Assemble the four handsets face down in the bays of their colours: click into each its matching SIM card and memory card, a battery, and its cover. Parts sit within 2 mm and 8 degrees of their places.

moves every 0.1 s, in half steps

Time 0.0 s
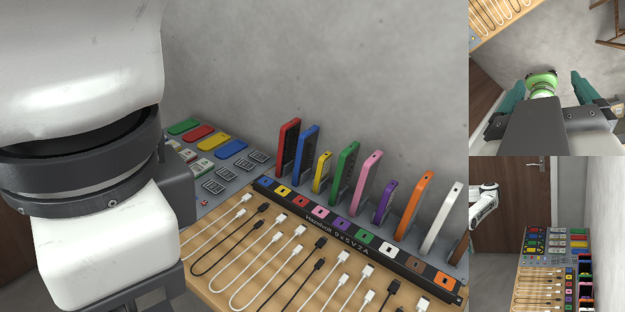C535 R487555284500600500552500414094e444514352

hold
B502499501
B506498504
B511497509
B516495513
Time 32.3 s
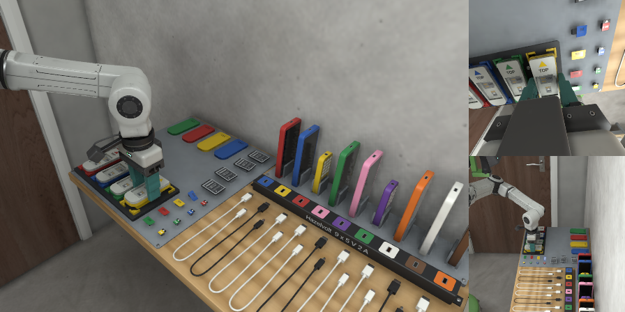C535 R456628401500600500574500433044e376549393

hold
hold
R500506500
R500514500
R500516500
R500512500
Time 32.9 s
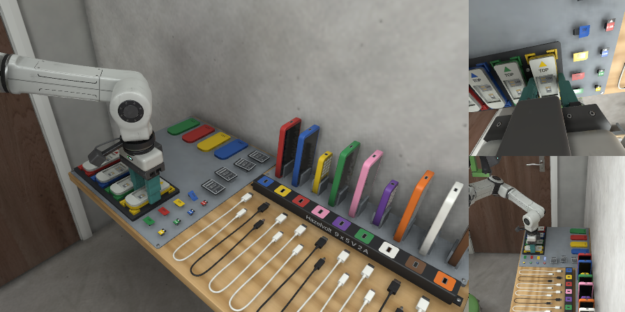C535 R456631401500600500574500433044e376550393

R500510500
R500508500
hold
R500504500
hold
hold
R500504500500500500510
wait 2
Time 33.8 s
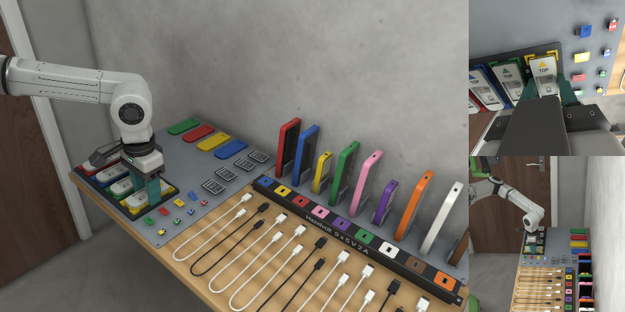C535 R456632401500600500574500433044e376551393

hold
hold
R504504496
R504494496
R504476496e501482507
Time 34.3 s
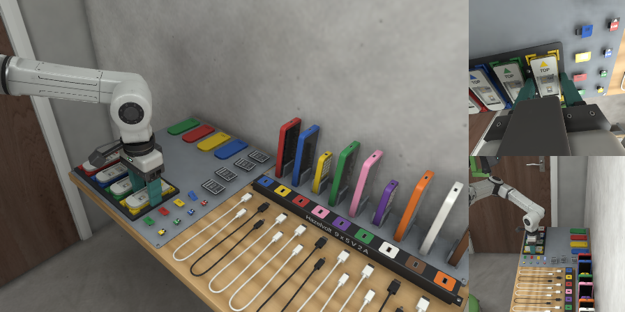C535 R456631401500600500574500432054e376551393

R500470500
R499480501
hold
hold
hold
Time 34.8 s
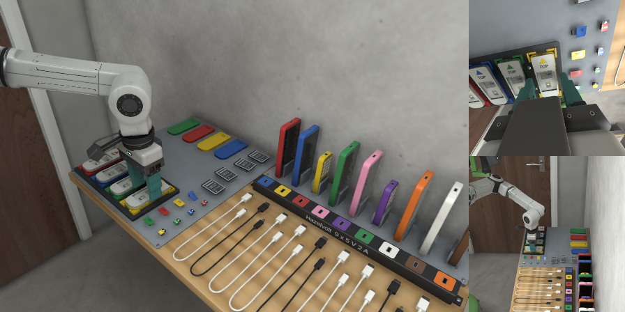C535 R456627401500600500574500433054e376548394

R502492484500500500476
R506484466
R510486442
R513494428
R513504428
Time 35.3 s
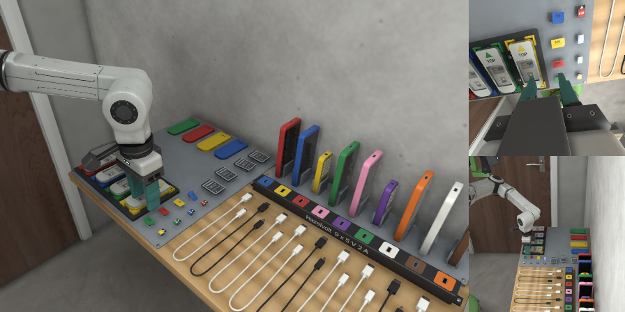C535 R458625389500600500574500433041e376549394

R510512439
R507518459
R504518479
R500512492
hold
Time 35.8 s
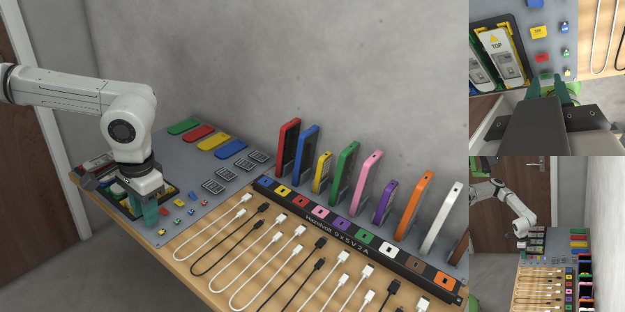C535 R459629381500600500574500433030e379554393

hold
R500500500
hold
R500504500
R500512500
R500516500
R500514500
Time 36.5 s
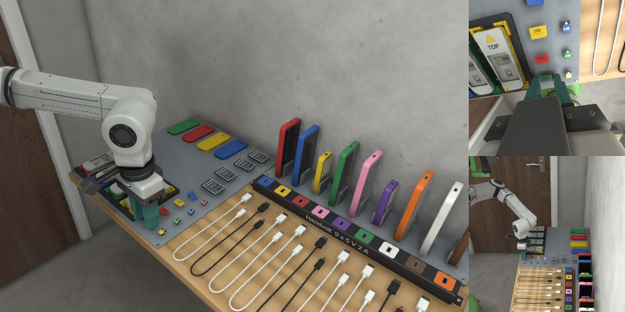C535 R459631381500600500574500433030e379555393

hold
R500502500
hold
hold
R500500500500500500492
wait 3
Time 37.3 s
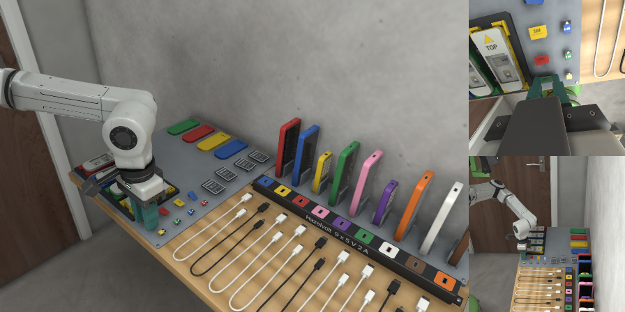C535 R459632381500600500574500433025e379556392

hold
hold
R500492500
R500482500
R496470510e494476508
R488464525
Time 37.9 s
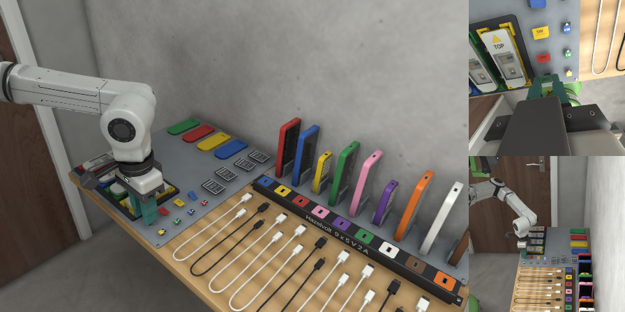C535 R459628383500600500574500433024e378553393

R475468549
R464482575
R458494589
R457498590
R461502583
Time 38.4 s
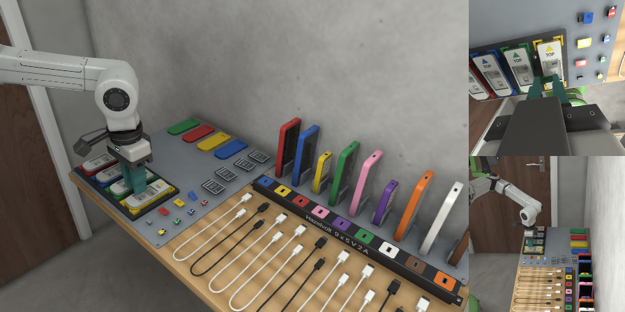C535 R449624403500600500574500433024e370546391

R467508569e487486496
R477514548
R486518528
R494516514
hold
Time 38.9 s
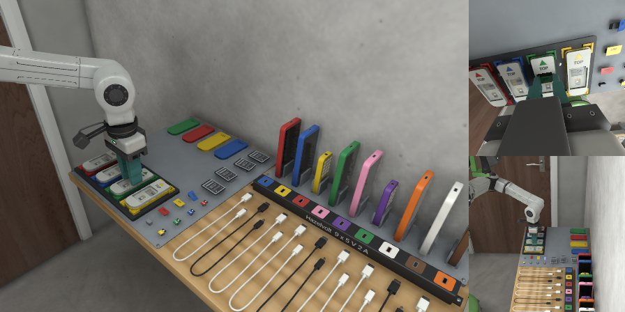C535 R444628413500600500574500433024e369545390

R500502500
hold
hold
R499500499500502500505
hold
R500500500500500500500
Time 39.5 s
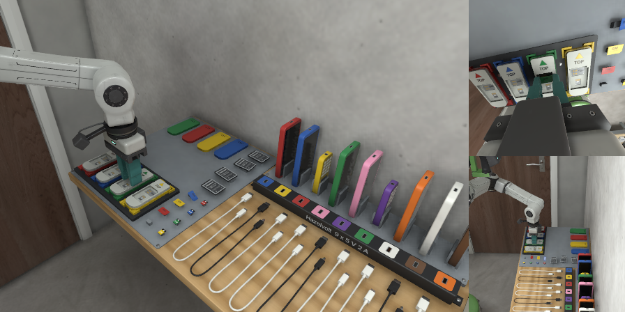C535 R444628413500600500573500432024e368545390

hold
hold
hold
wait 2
R497498503500500500471
R494498506
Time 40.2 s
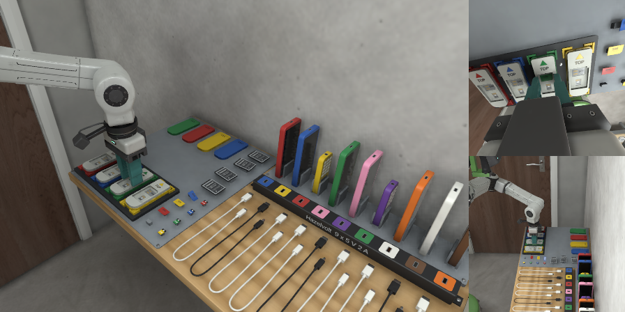C535 R444628413500600500574500432029e368545390

R494498506
R497500503
R500506500
R501510499
R506510494
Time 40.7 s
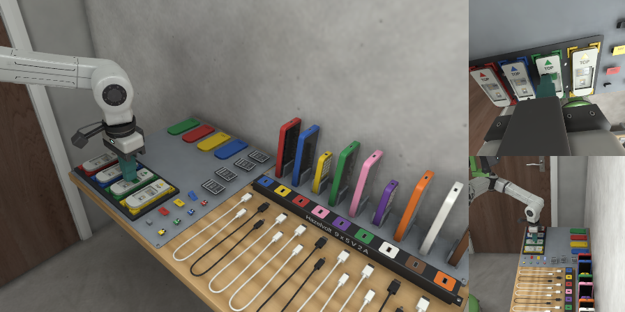C535 R443629414500600501574501433000e368545390

R513510487
hold
hold
R504510496
R500514497
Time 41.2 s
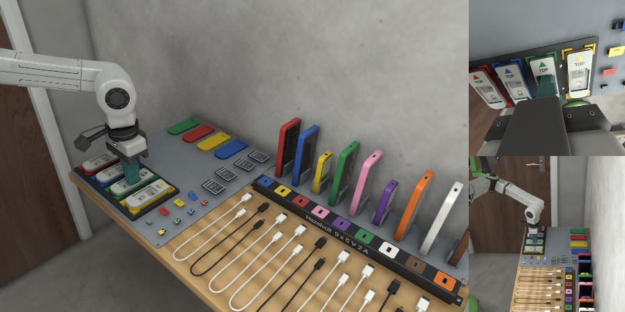C535 R445630413500600500574500432000e369546390

R501514499500504500500
R499514499500508500500
R499514499500510500500
R499514499500508500500
R499508499500506500500
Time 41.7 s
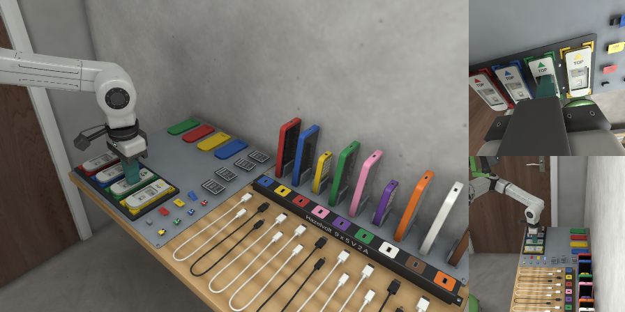C535 R445630413500600500570500428000e369546390

R497504500
R497502500
hold
hold
R500486500500500500523
R500470500500498500500
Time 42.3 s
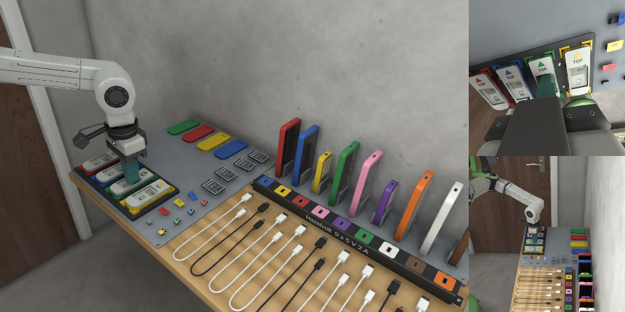C535 R445628413500600500569500428000e369545390

R507470499500484500500e500484506
R516482496500470500500
R527492493500462500500
R534496489500460500500
R541498488500460500500
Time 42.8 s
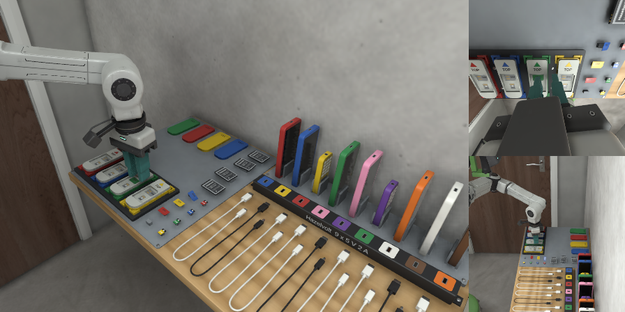C535 R451624411500600500587500451023e371546392

R545500489500462500500
R548500489500462500500
R548498486500460500500e541516516
R548498486500460500500
R550500488500460500500
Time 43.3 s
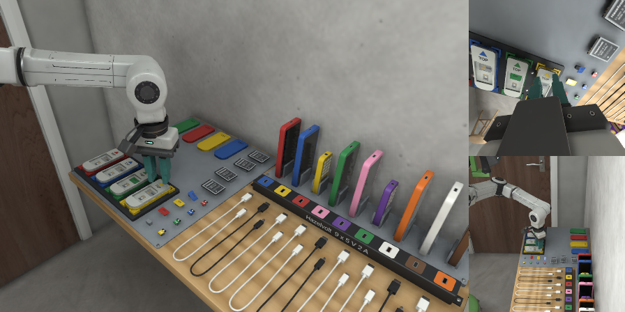C535 R462624408500600500598500481023e381551396

R548502486500460500500
R548500486500462500500
R544498488500462500500
R540500489500460500500
R535502490500460500500e532516505
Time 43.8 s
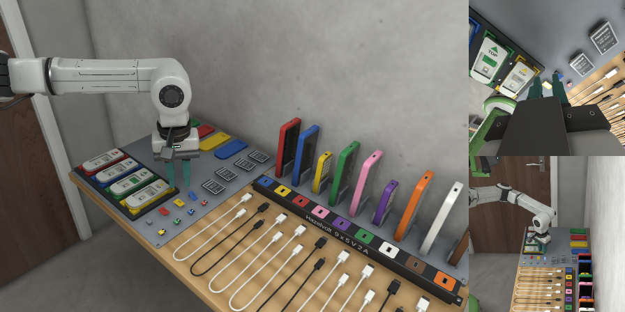C535 R475624405500600500598500521023e392557398

R533506490500462500500e530514505
R527508493500462500500
R521510493501460499500
R516510496501460499500
R511512497500462500500
